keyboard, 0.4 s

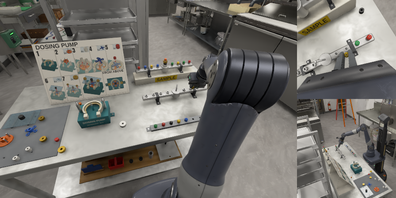R 256 458 593, -4 87 49, 100 1 6, 14. Base. Camera 543, 0 69 73, 100 0 0

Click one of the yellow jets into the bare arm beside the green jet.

> w2 x14
